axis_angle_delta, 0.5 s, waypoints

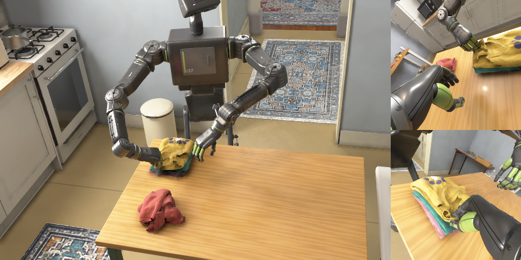R 480 -210 55, -30 7 -95, -25 96 15, 0, tips 15 39 126, 21 53 126, 4 49 127, -13 47 122, -28 49 109. L 549 28 143, -2 -2 -100, -36 93 -1, 40, tips 15 -19 124, 21 -75 126, 4 -74 125, -12 -75 121, -27 -77 109. Base. Camera 2115 161 1352, -82 -9 -56, -4 100 -9

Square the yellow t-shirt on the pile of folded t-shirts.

right position: 0.0 -0.1 0.4; rotation: -0.11 -0.99 0.00 2.9; gripper: 3.2; thumb: 0.0 -1.5 -0.1; index: 0.0 1.7 -0.1; middle: -0.1 2.0 -0.1; ring: 0.0 2.2 0.0; little: 0.0 2.2 0.0
left position: 0.0 0.0 0.0; gripper: 4.0; thumb: 0.0 0.1 0.0; index: 0.0 0.0 0.0; middle: 0.0 0.0 0.0; ring: 0.0 0.0 0.0; little: 0.0 0.0 0.0
base: 0.0 0.0 0.0
